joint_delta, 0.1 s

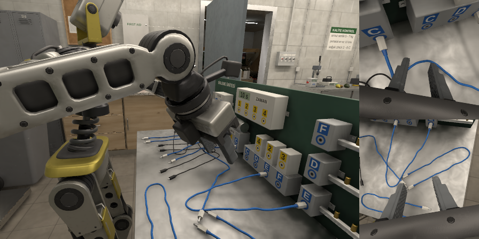R joints 114 114 -101 129 -85 70 -9, 342 -394 286, 53 25 -81, 42 -91 0, 45. L joints 67 20 -85 82 -131 58 39, 559 7 101, 46 -26 -85, -50 -87 -1, 33. Torso joints 473. Base. Camera 198 -696 445, 20 94 -29, 98 -20 1

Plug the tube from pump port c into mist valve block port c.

L520476489464622491309500 B500500500
